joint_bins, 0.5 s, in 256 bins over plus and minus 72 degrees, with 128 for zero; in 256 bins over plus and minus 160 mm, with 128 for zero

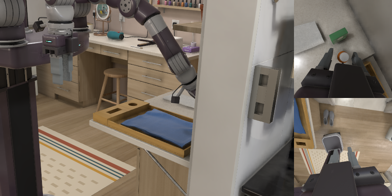R joints 17 8 20 123 0 29 -17, 337 -274 1054, -1 0 -100, 0 -100 0, 30. L joints -13 69 23 47 -64 32 105, 665 160 877, 47 38 -79, 63 -77 0, 62. Torso joints 795. Base. Camera 896 -1008 1311, -36 87 -32, 92 40 4

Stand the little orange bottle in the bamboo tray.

128 128 128 128 128 128 128 82 128 128 127 128 129 128 127 59 128 128 128 128
